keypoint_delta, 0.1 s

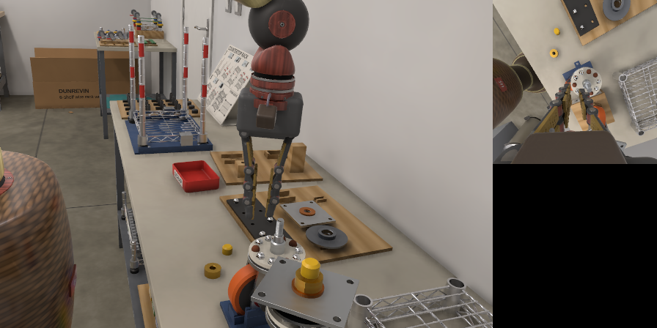R 46 324 638, 0 100 0, 100 0 -7, 17. Base. Camera 542, 3 38 93, 100 -7 0

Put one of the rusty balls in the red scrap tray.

R498525500501501497501500501 B500500500
